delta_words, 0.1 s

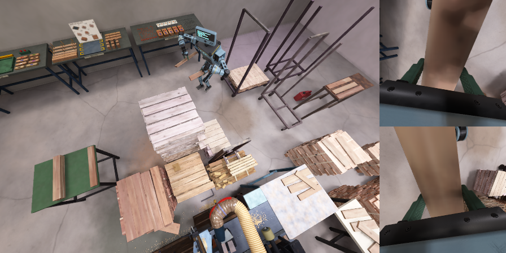R -22 1579 2008, 30 91 -28, 66 -41 -63, 76. L 249 1574 1689, -24 91 35, 52 42 -74, 76. Base. Camera 1716, 2 92 40, 100 -2 0

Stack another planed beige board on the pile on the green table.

R left 1 tipaway 0 close 10 L left 1 up 1 close 10 B559502435
